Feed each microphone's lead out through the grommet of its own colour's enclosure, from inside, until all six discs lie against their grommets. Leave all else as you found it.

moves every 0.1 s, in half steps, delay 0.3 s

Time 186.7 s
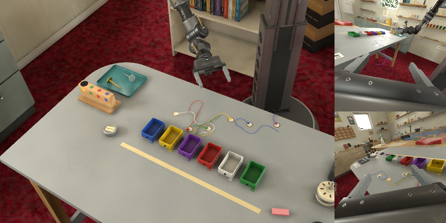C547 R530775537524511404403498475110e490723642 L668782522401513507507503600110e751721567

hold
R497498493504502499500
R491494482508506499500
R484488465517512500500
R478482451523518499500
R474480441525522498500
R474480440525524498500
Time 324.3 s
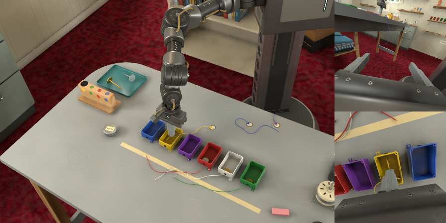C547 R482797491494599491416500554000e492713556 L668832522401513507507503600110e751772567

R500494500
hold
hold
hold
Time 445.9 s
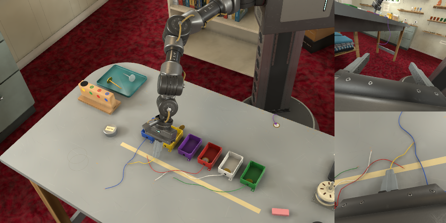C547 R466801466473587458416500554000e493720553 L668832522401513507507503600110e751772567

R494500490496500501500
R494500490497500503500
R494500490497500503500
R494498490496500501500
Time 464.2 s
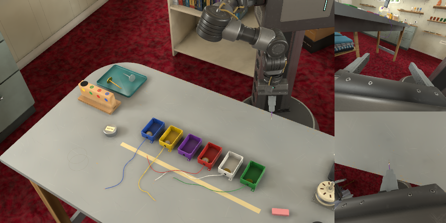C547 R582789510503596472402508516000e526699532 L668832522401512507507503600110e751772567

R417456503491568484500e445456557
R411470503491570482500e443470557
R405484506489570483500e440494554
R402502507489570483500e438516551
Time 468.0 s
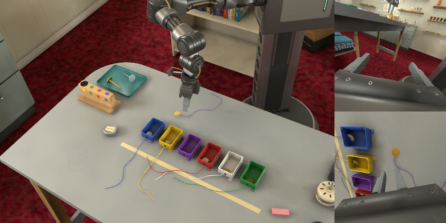C547 R498790518485597481526522594024e477709581 L668832522401513507507503600110e751772567

R566506551505518491500
R574508556506520489500
R578510561508522488500
R577510562508522488500e514488477
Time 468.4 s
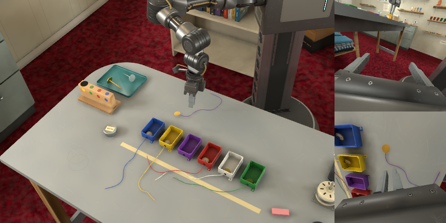C547 R505791524488598483533520592013e477710581 L668832522401513507507503600110e751772567

R576508560509522490500
R573508557509520490500
R563508550509518490500
R545506536506512493500
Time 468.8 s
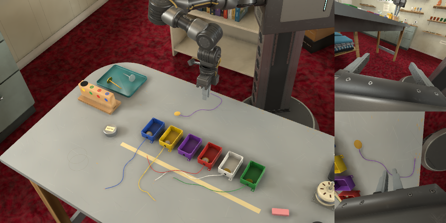C547 R521793536493599489548513587013e479708578 L668832522401513507507503600110e751772567

R526502522505508496500
R513500510
R506500504
hold
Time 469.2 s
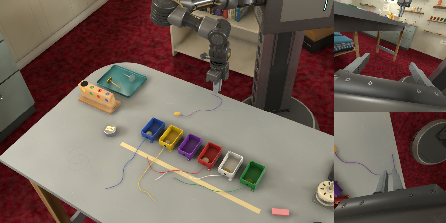C547 R532794545497600494558506581013e482706572 L668832522401513507507503600110e751772567

hold
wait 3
R498512505502502499500
R495526509506504498500
R491538510507504497500
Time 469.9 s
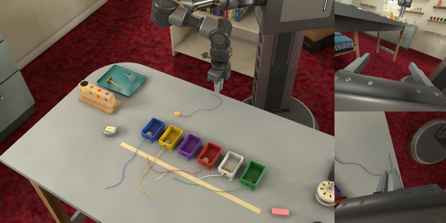C547 R533794546498600495559505581013e483706571 L668832522401513507507503600110e751772567

R490540508505502496500
R494536507
R498528505
R501518502500500500500
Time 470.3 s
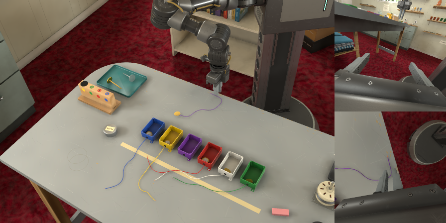C547 R532800547499600499561501579013e482709571 L668832522401513507507503600110e751772567

R500510500
hold
hold
hold
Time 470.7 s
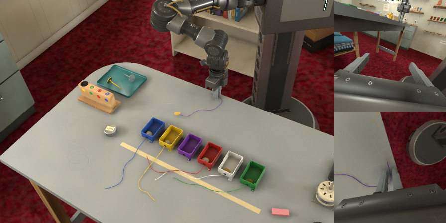C547 R532805548500600500561500579013e481713572 L668832522401513507507503600110e751772567

R500504500500500500487
hold
hold
hold
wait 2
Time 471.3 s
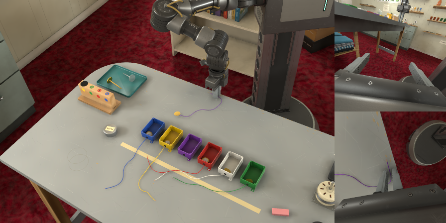C547 R532805548500600500561500579013e481713571 L668832522401513507507503600110e751772567

hold
hold
R499488498e501486502
R498470494
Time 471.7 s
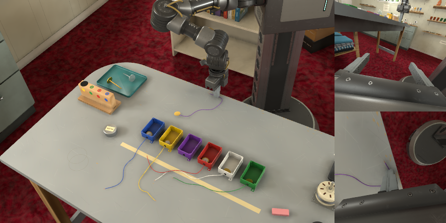C547 R532805548500600500561500579000e481713571 L668832522401513507507503600110e751772567

R496456489498492501500
R493452481496480501500
R489462468491464506500
R487478451488450509500
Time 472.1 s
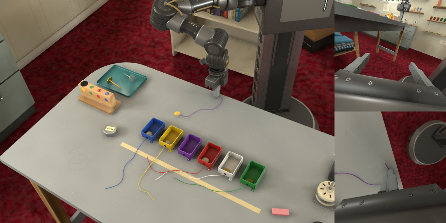C547 R532802548500600500561500579000e481710572 L668832522401513507507503600110e751772567

R482488440486436512500
R479488433484428515500
R477486432485426517500e506488493
R477486432487426520500
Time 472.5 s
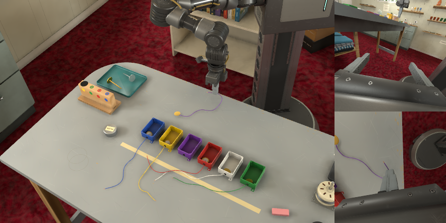C547 R529795541497600494540507591000e482707573 L668832522401513507507503600110e751772567

R479486431486426525500
R479488431487426527500
R479488431488426529500
R479488433490430530500
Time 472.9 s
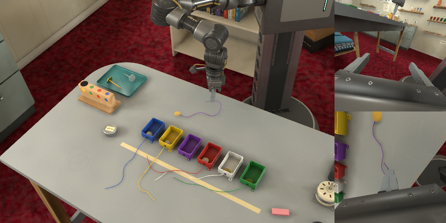C547 R525792527492598482489518598000e483706571 L668832522401513507507503600110e751772567

R480490439492436529500
R484490448493448526500e504494494
R490492465495464519500
R494494479496478512500
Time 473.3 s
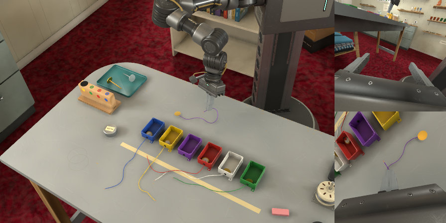C547 R520790513486594468438517577000e484706569 L668832522401513507507503600110e751772567

R496498491498488505500
R499500496
hold
hold
